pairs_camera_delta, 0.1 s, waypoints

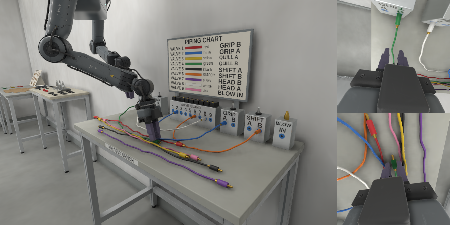R -58 100 839, 21 97 10, -66 21 -72, 20. L -242 -101 1257, 14 93 35, 70 16 -70, 27. Base. Camera 344, -3 -96 -26

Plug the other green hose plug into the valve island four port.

R: position x=+8 y=+4 z=+8 rotation rx=+0.0 ry=-1.0 rz=-0.3 | L: position x=+1 y=+1 z=+0 rotation rx=-0.5 ry=-0.1 rz=+0.3
